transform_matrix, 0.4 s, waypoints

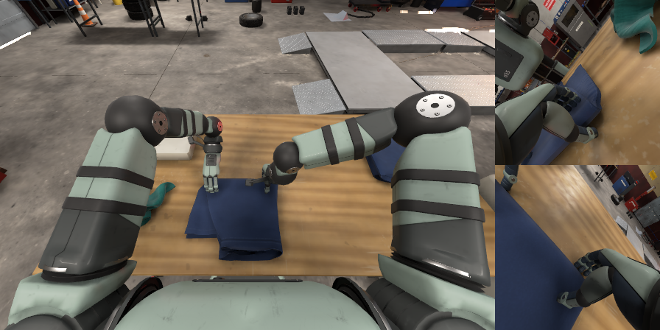R 430 -66 817, -16 6 -99, 99 1 -16, 54, tips 13 6 104, 17 73 105, 4 72 105, -10 73 102. L 432 132 818, -19 0 -98, 98 0 -19, 54, tips 13 -6 104, 18 -73 105, 3 -73 105, -11 -73 102. Base. Head 0 55. Camera 126 0 1372, 57 0 -82, 0 -100 0
right matrix: -0.005 0.988 -0.156 0.430 0.998 0.014 0.056 -0.066 0.058 -0.156 -0.986 0.817; gripper: 0.054; thumb: 0.013 0.006 0.104; index: 0.017 0.073 0.105; middle: 0.004 0.072 0.105; ring: -0.010 0.073 0.102
left matrix: -0.003 0.982 -0.188 0.432 1.000 0.003 0.002 0.132 0.002 -0.188 -0.982 0.818; gripper: 0.054; thumb: 0.013 -0.006 0.104; index: 0.018 -0.073 0.105; middle: 0.003 -0.073 0.105; ring: -0.011 -0.073 0.102
base: 0.000 0.000 0.000
head: 0.001 0.959

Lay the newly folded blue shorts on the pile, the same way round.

right matrix: -0.005 0.987 -0.162 0.426 0.998 0.014 0.057 -0.066 0.059 -0.161 -0.985 0.816; gripper: 0.043; thumb: 0.013 0.011 0.104; index: 0.017 0.069 0.105; middle: 0.004 0.067 0.105; ring: -0.010 0.067 0.102
left matrix: -0.011 0.982 -0.188 0.428 1.000 0.011 -0.002 0.132 0.000 -0.188 -0.982 0.816; gripper: 0.043; thumb: 0.013 -0.011 0.104; index: 0.018 -0.067 0.105; middle: 0.003 -0.068 0.105; ring: -0.011 -0.066 0.102
head: 0.004 0.959
